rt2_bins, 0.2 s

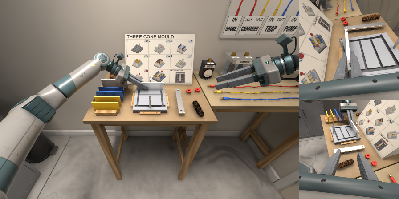R 584 -286 174, 34 74 -57, 91 -42 -1, 50. L 739 22 50, 0 -83 -56, -100 0 0, 9. Base. Head 0 40. Camera 140 -1 459, 76 0 -65, 0 -100 0

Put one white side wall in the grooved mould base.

0 128 128 128 128 128 128 155 128 128 128 128 128 128 208 128 128 128 128 128
